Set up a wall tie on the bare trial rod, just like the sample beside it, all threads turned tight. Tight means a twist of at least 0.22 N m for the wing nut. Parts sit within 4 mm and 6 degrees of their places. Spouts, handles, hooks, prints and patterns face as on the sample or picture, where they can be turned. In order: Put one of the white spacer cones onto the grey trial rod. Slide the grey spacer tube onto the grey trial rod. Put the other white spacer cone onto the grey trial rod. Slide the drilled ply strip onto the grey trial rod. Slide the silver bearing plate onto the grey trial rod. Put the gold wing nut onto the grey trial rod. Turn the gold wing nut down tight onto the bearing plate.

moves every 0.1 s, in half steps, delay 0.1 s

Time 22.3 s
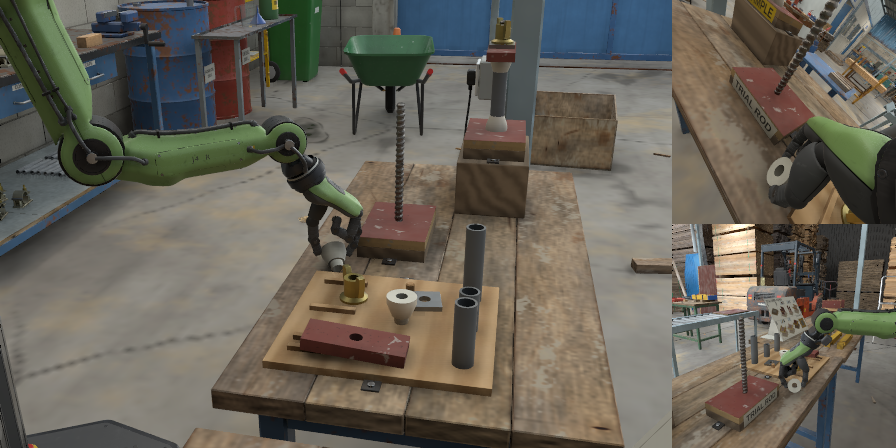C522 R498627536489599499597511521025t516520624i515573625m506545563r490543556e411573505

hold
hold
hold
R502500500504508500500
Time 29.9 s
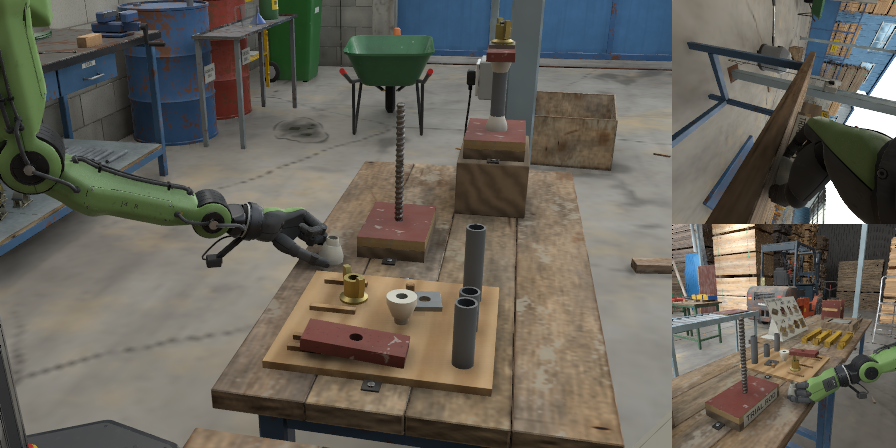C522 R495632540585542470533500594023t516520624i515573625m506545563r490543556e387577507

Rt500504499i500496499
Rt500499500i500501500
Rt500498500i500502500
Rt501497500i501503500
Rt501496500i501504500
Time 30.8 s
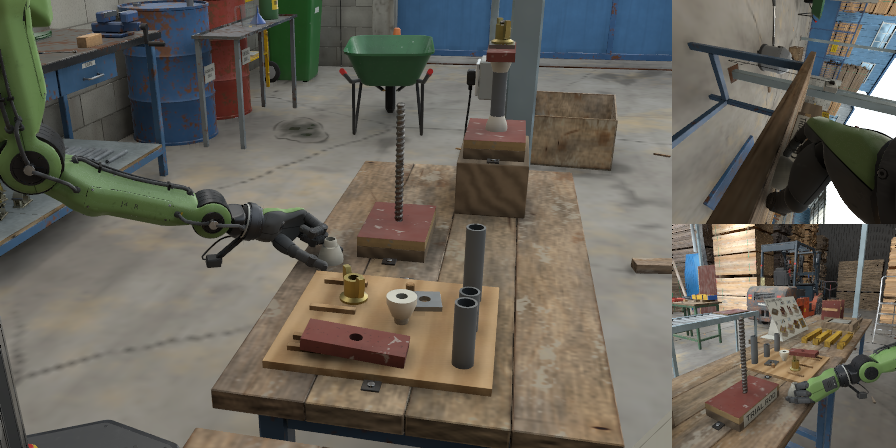C522 R495632540585543470534500594039t515509624i515583625m506544568r490540560e387577507

Rt500501500m500500505r500500504
Rt500503500m500499504
Rr500500502
hold
hold
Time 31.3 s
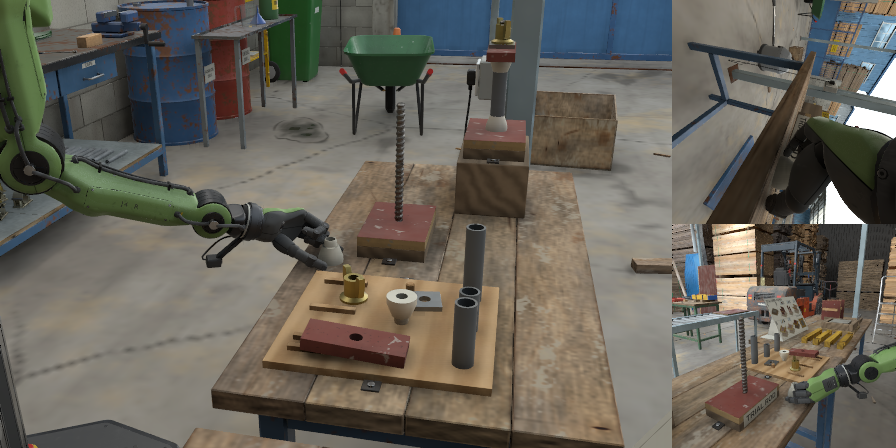C522 R495632540585542470534500594039t515509624i515583625m506544574r490540566e387577507

hold
R498496502
R491484505
R481470506t500501500
R475458507
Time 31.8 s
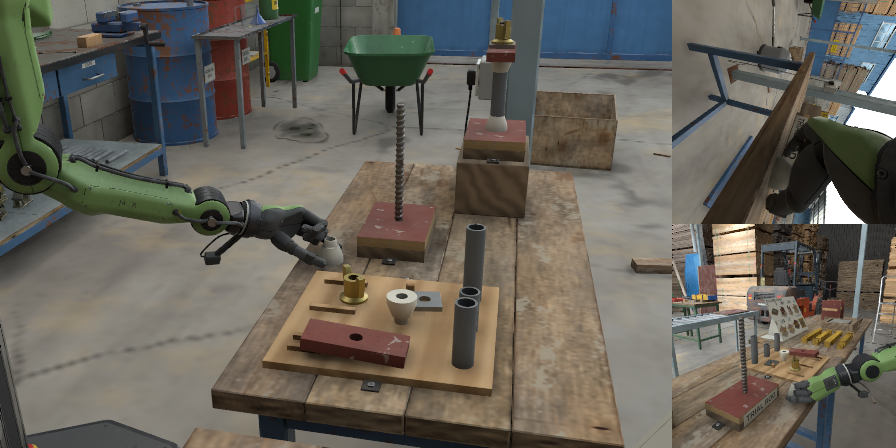C522 R494629541585543470533500594039t515509624i515583625m506544574r490540566e384577508

R475456507502500500500t500504500i500496500
R482460504508504503500t500512500i500488500
R490470499515506510500t500512500i500488500
R497480494524510515500t500510500i500495500
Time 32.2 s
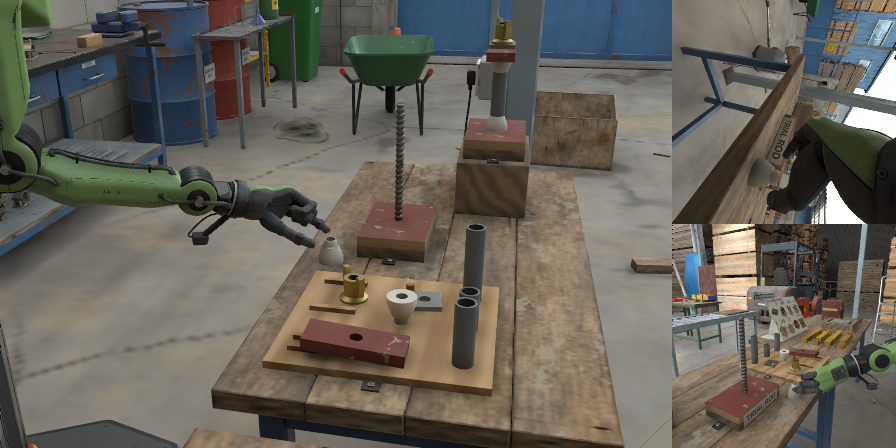C522 R489622542583547470536496593025t515519624i515574626m506544574r490540566e377576508

R501486492528512517500t500502500i500496500
R503488492530514519500t500501500
R503488492530516519500i500496499
R505488491530516519500t501512498i501486497m500500498r500500498
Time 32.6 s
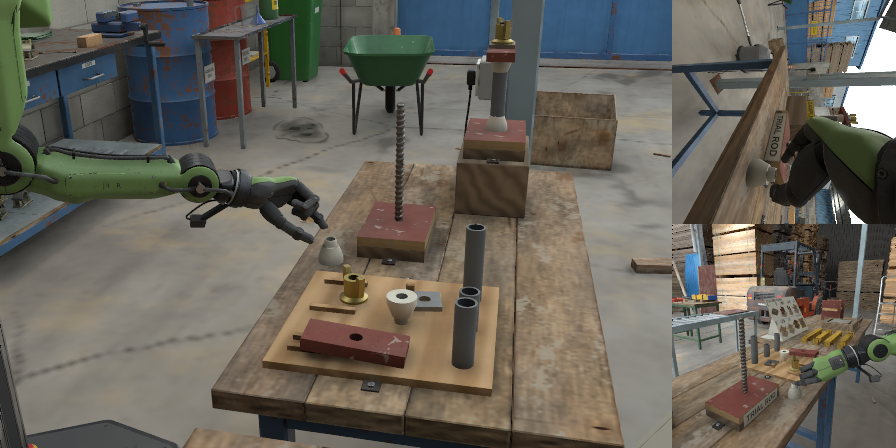C522 R489620540575561473544484588021t515522624i515571626m506544574r490540566e377576506

R505490491530516519500t500502500i500497500m499500500r501500500
R505490491530516519500t501511498i501489498m500500498r500500498
R505490489530518517500t499496501i499507501m500500501r500500501
R505490487528518517500t500496501m500500501
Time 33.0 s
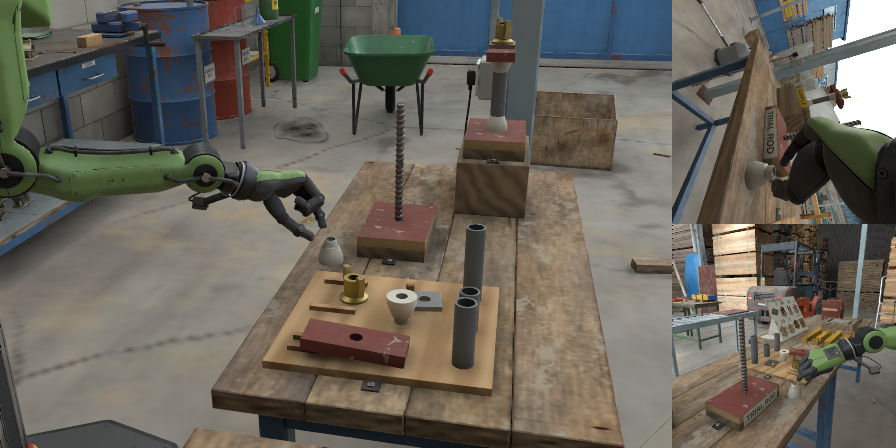C522 R490618539563575480557473578008t515530623i516562624m506544573r490540565e379577504

R505490487528518519500
R505490489528520519500
R505492489528520517500
R505492489528520517500
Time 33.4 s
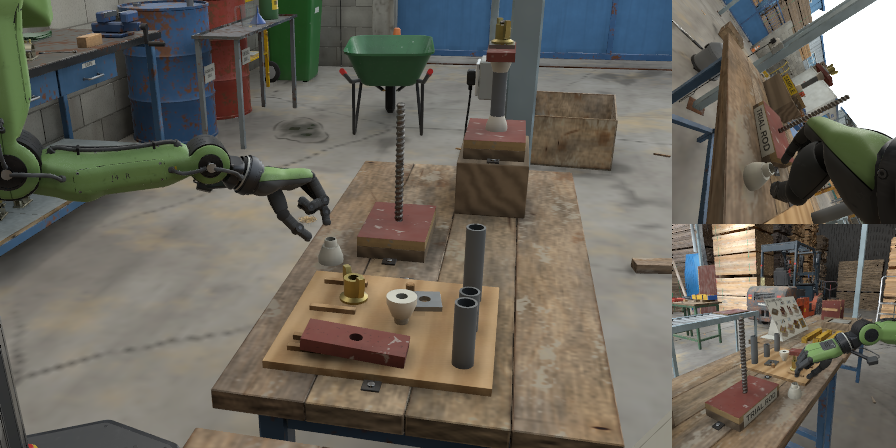C522 R490617537549587490572466561018t515524624i515569625m506544574r490540566e382577500

R505490487528522517500
R505490487526522517500
R505492487526522517500
R505492487526522515500
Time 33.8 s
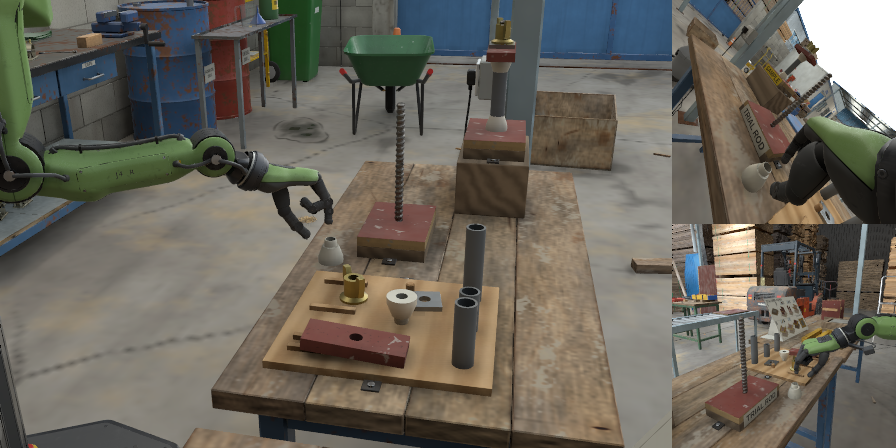C522 R491615535537593500584466542018t515524624i515569625m506544574r490540566e385577497

R503494488528524515500
R503492488528524515500
R503492488526524515500
R505492487526524515500
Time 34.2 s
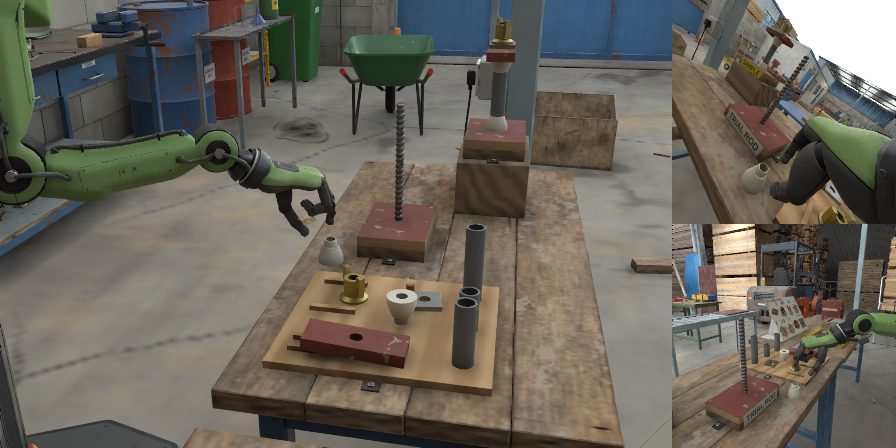C522 R491614533529595513593469521018t515524624i515569625m506544574r490540566e387576494

R505494487526526515500
R503494488526526513500
R503494488526526513500
R503494488526526513500
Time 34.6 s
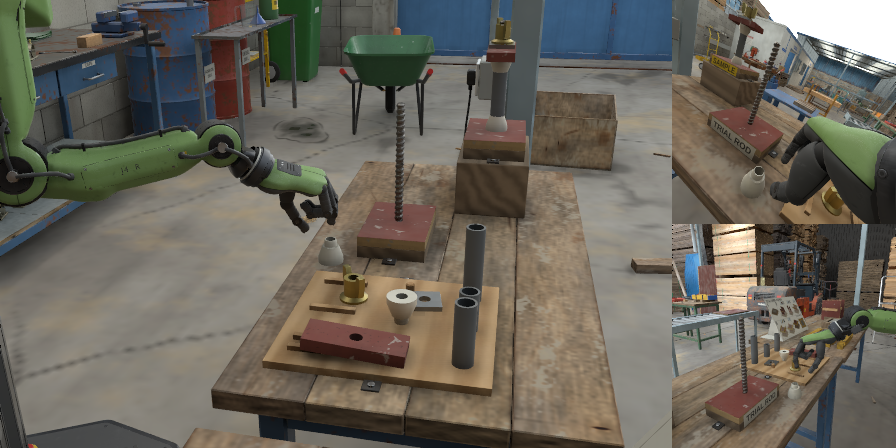C522 R491613531523594526597477498018t515524624i515569625m506544574r490540566e388576491

R503494488524526513500
R503494488523526511500
R503494488525526511500
R501496490525528511500
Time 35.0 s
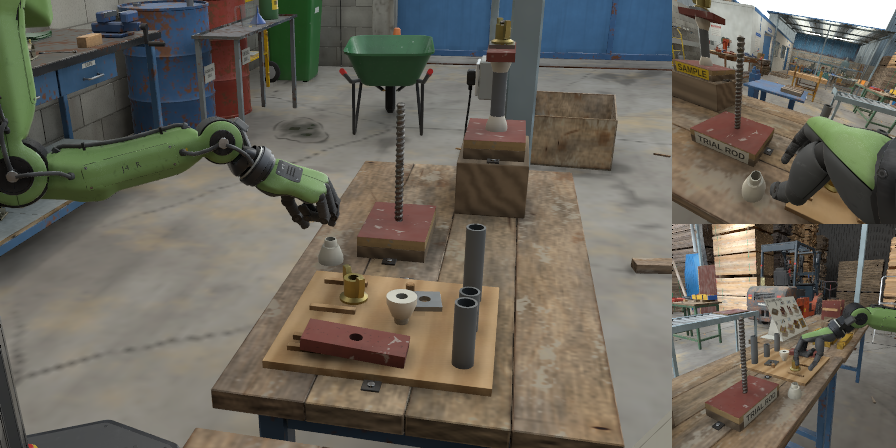C522 R492611529521591536597486479018t515524624i515569625m506544574r490540566e389576489

R501496490523528511500
R501496490519522510500
R501496492515518506500
R500498496509510505500
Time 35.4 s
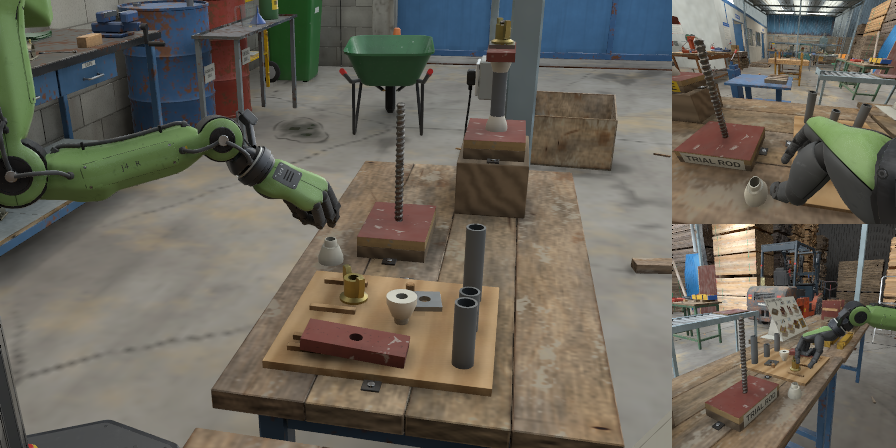C522 R492610528521586547592498461018t515524624i515569625m506544574r490540566e390576487

hold
R500500500500500500500
hold
R500500500
R500502502
R503512512500498500500
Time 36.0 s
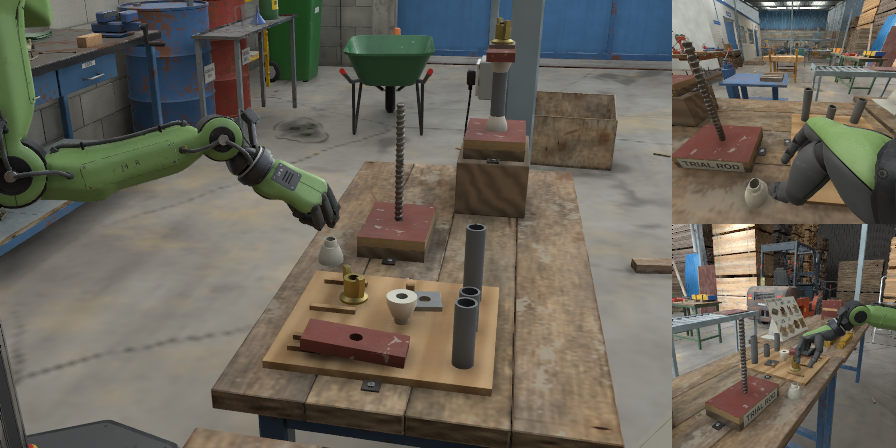C522 R492610527522585548591500458018t515524624i515569625m506544574r490540566e390575487

R509526523500496500500
R512540533500492500500
R515548539500492500500
R512544535500492500500
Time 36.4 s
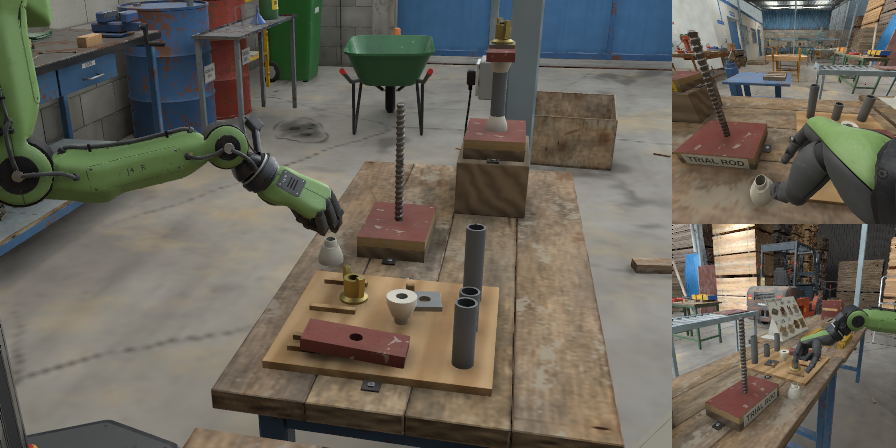C522 R493615531520585549592500461018t515524624i515569625m506544574r490540566e391576491

R511534529500494500500
R509528521500496500500
R506522517500496500500
R503512510
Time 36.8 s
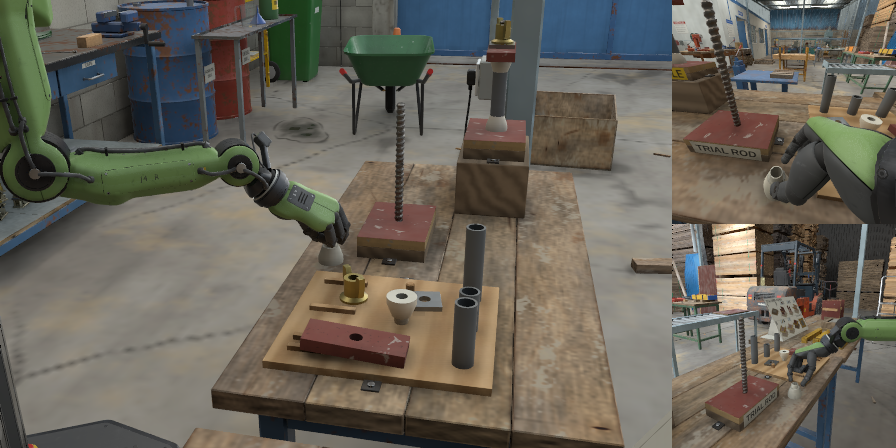C522 R496623538518585550594500465018t515524624i515569625m506544574r490540566e394576497

R500504504
hold
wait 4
R502498498
hold
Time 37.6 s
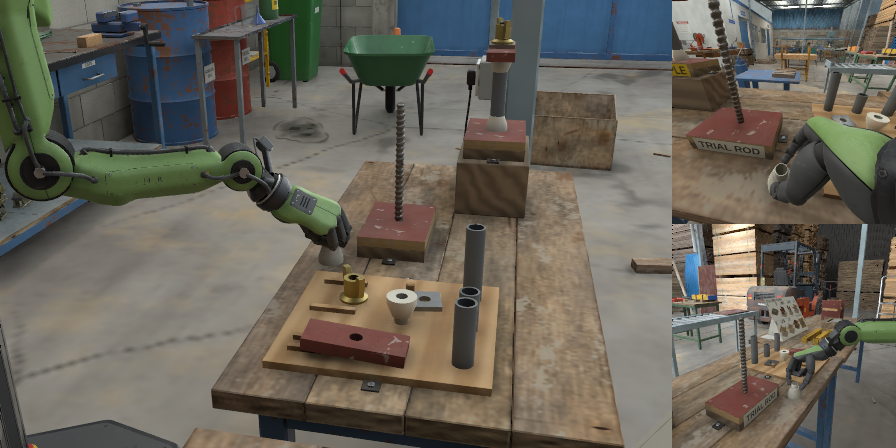C522 R496624539518585550594500466018t515524624i515569625m506544574r490540566e395576498

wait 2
Rt500506500i500497500
hold
Rt500506500i500496500
Rt500505500i500496500
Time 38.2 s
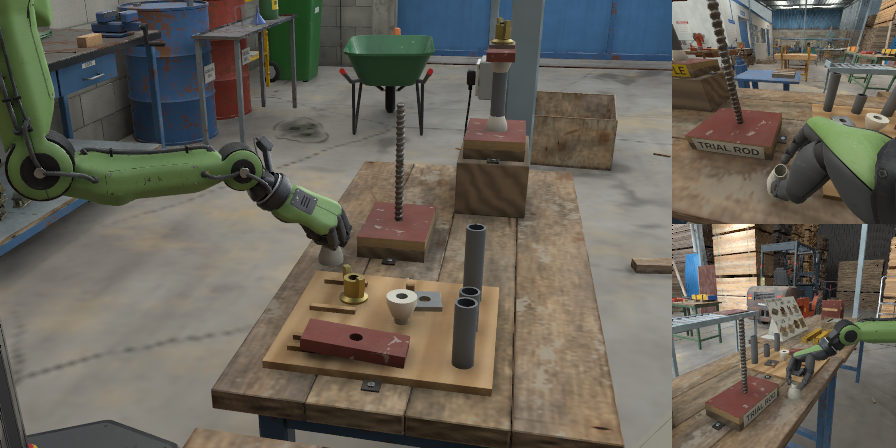C522 R496624539518585550594500466012t515529624i515567625m506543574r490540566e395576498

Rt500504500
Rt500504500i500496500
Rt500503499i500497499
Rt501510497i502490497m500500498r500500498
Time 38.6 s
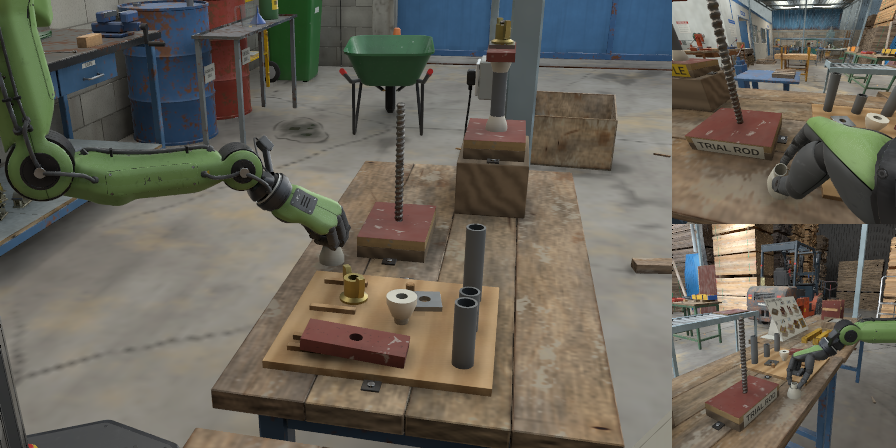C522 R496624539518585550594500466008t515532625i515565625m506543574r490540566e395576498

Rt502517494i503483495m500500497r500500497
Rt502519493i503482494m500500497
Ri502482494m500500497r500500497
Rm500500497r500500497
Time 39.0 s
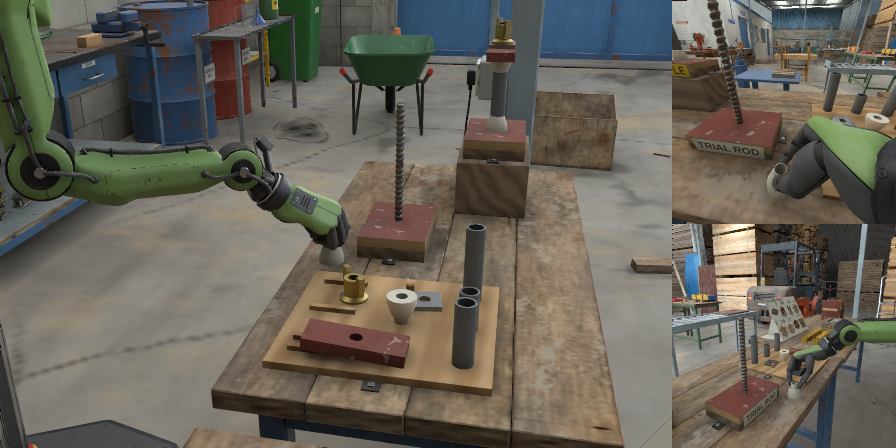C522 R496624539518585550594500466005t516533624i516564625m506544571r490540564e395576498

Rm500500497
Ri503481494m500500497r500500497
hold
Rt501518494m500500497r500501497
hold
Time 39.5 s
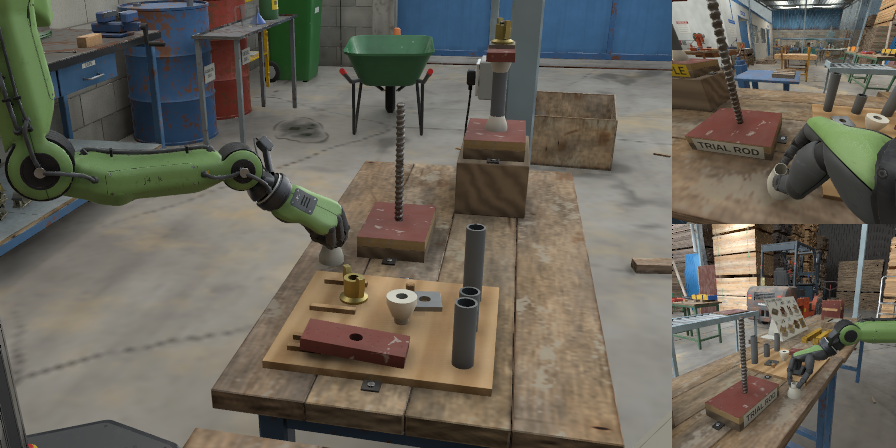C522 R496624539518585550594500466005t516533624i515563625m506544567r490541559e395576498

R500490500m500500497r500501498
R500472500
R504446504
R509422509m500501499r500501499
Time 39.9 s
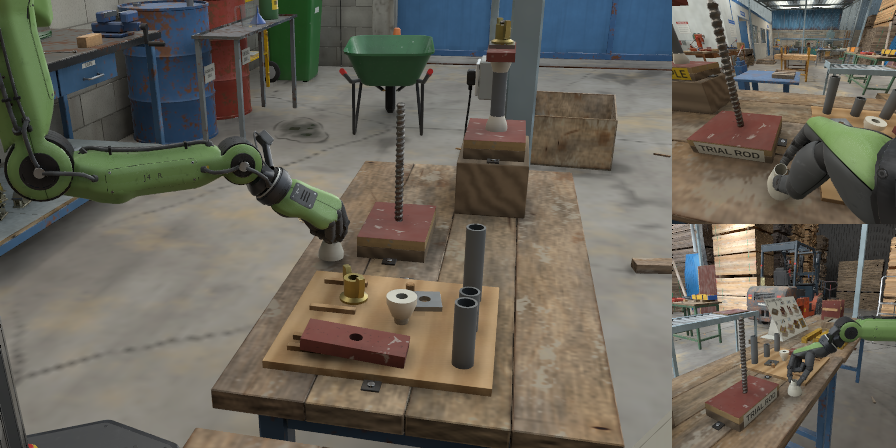C522 R496621539518585550594500466005t515533624i515563625m506544564r490542557e395576498

R520406516
R531396523
R537394528
R540392530500498500500
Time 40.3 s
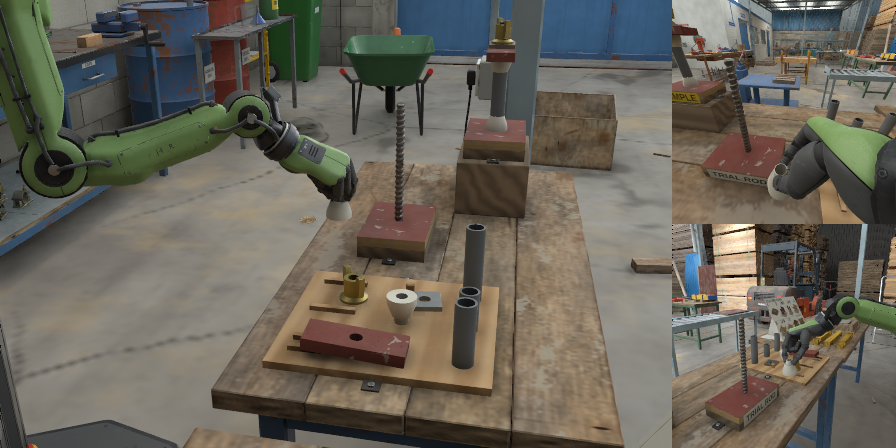C522 R501601542518585550594500466006t515533624i515563625m506545563r490542556e399576500

R538392532
R538390532500496500500
R540390530
R540392530500496500500
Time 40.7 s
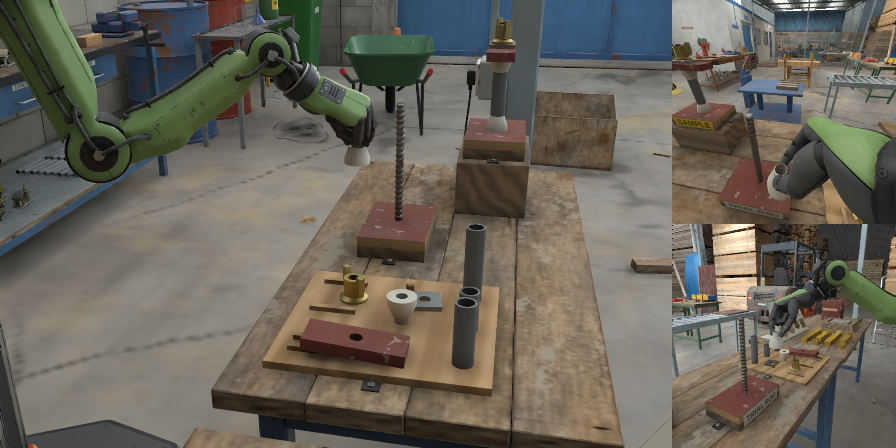C522 R509579548517585550595500468006t515533624i515563625m506545563r490543556e413573507

R542394529500496500500
R542398533500496500500
R549418537500494500500
R557452544500494500500
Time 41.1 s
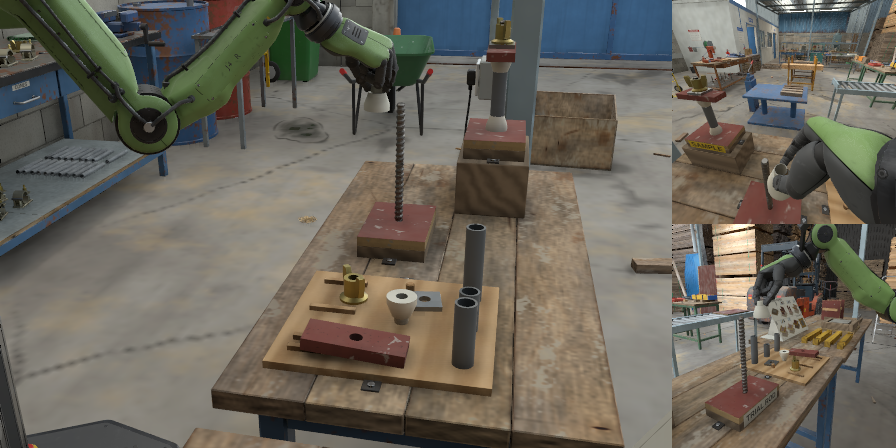C522 R517558554515585551596500471006t515533624i515563625m506545563r490543556e429564515

R555488540500494500500
R537512528
R518518512
R506510503
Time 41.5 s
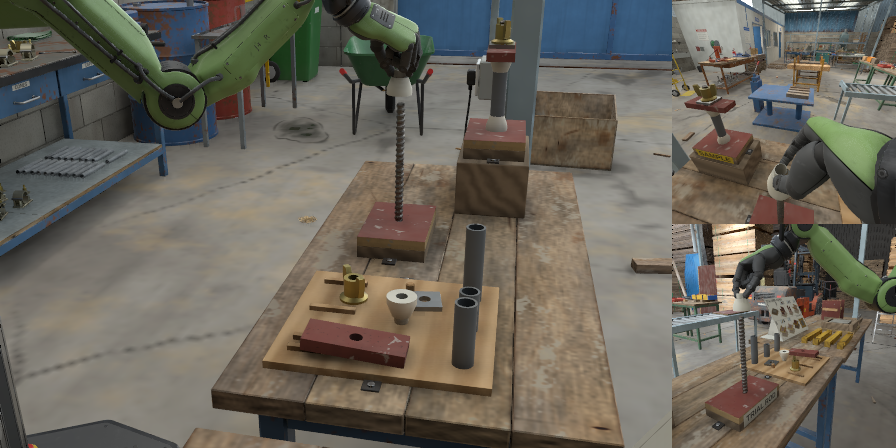C522 R527556561513585551597501474006t515533624i515563625m506545563r490543556e438557521

hold
hold
R498508500500498498500
R498514498500498496500
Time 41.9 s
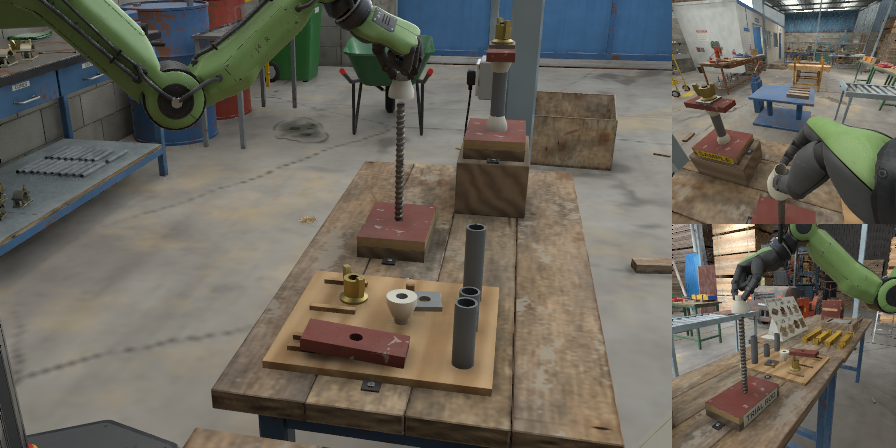C522 R527557562514585551597500474006t515533624i515563625m506545563r490543556e438557521

R498516498
R500514498
R500514500
R500514500
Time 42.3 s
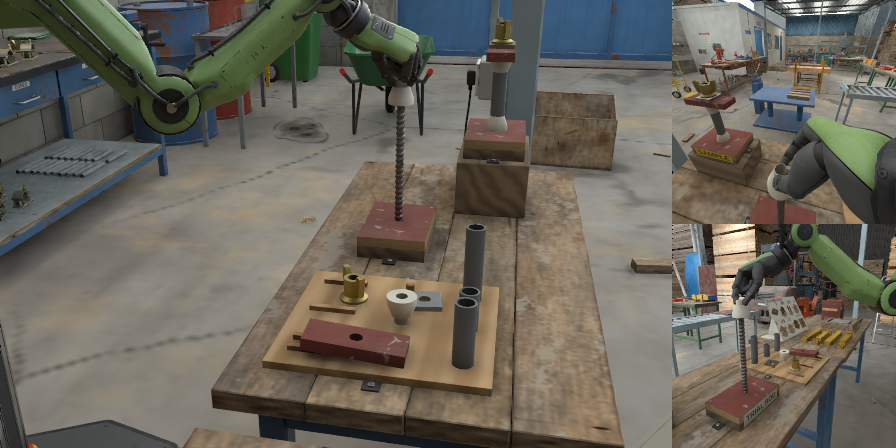C522 R527560561515585551597499475006t515533624i515563625m506545563r490543556e437558520

hold
hold
hold
R500518500
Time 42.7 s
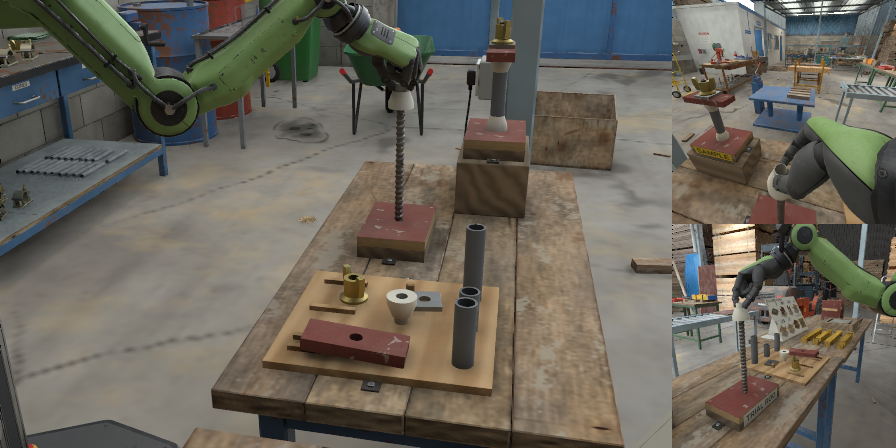C522 R527561561515585551597498475006t515533624i515563625m506545563r490543556e436559520

R500538500
R500562500
R500574500
R500586500
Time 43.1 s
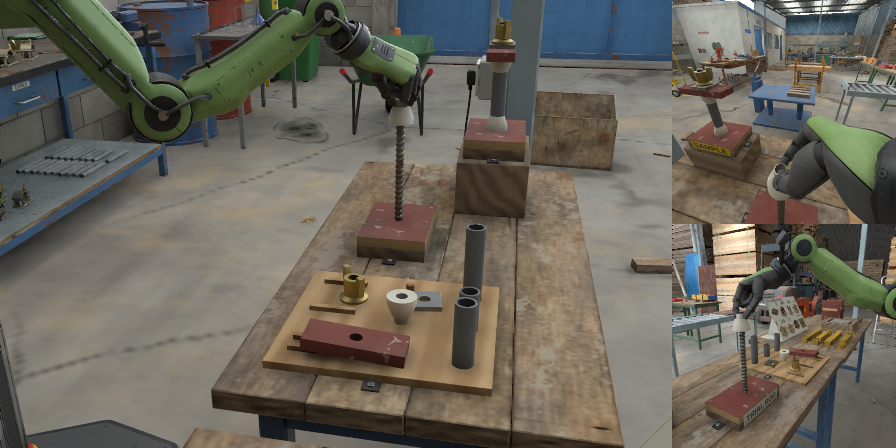C522 R527570561515585551597499475006t515533624i515563625m506545563r490543556e433561519

R500588500
R498590500
R500588500
R500590500
